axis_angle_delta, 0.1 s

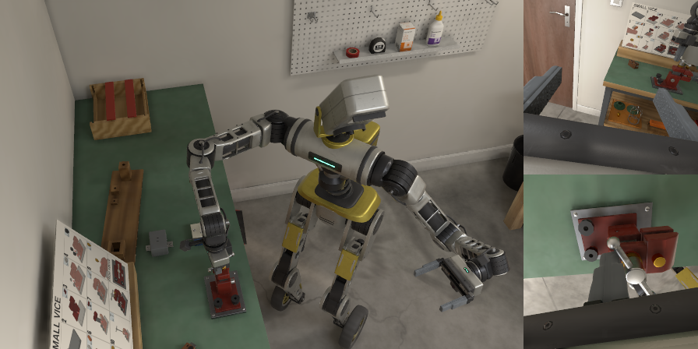R 536 -116 152, 0 0 -100, -59 -81 0, 0. L 326 445 250, 82 -57 -7, -58 -81 -4, 110. Base. Camera 1241 494 1497, -59 -38 -71, -55 84 0

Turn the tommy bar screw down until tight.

right position: 0.1 -0.4 -0.1; rotation: -0.70 -0.67 -0.24 0.2
left position: 0.0 0.0 0.0
base: 0.0 0.0 0.0
